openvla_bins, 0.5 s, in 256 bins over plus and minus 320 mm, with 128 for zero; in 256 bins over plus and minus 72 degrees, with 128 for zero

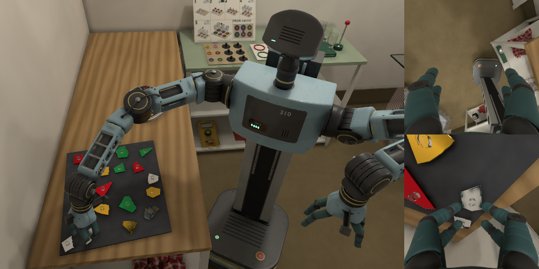R -392 329 1007, -19 81 56, 73 49 -47, 34, tips 19 -25 131, 19 26 131, -19 26 131, -19 -26 131. L 337 239 790, -4 71 70, -91 -31 27, 112, tips 19 66 131, 19 -66 131, -19 -66 131, -19 66 131. Base. Camera 995, 4 -72 -70

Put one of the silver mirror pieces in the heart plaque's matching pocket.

128 130 130 128 128 128 0 128 133 127 128 122 126 128 122 126 128 134 126 128 128 128 128 128 128 255 128 128 128 128 128 128 128 128 128 128 128 128 128 128 128
